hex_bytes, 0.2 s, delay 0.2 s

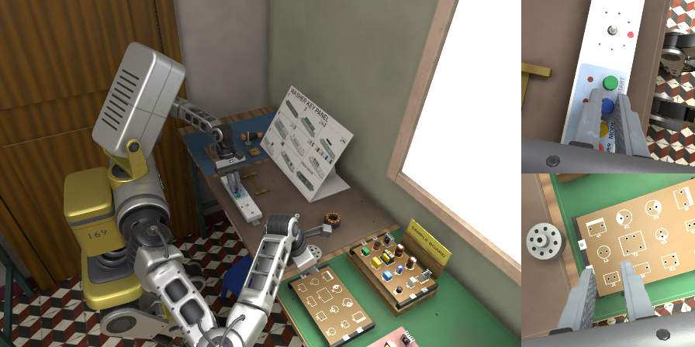R 135 799 572, 40 90 16, 37 0 -93, 25. L -88 882 973, 22 89 -40, -89 1 -45, 14. Base. Camera 932, 0 64 77, 100 0 0

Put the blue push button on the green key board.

800800800800800800C4A7EB802828800800800E6D800800800
